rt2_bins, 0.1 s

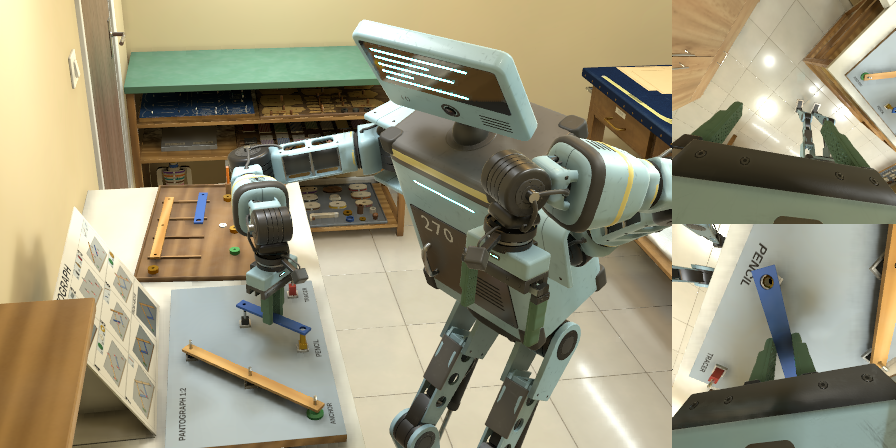R 459 -158 76, 0 -1 -100, 94 33 0, 23. L 452 418 389, 0 0 -100, 0 -100 0, 110. Base. Camera 1245 1063 1067, -54 -70 -47, -79 61 1

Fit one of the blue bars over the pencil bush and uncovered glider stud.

0 128 128 126 128 128 128 219 128 128 128 128 128 128 0 128 128 128
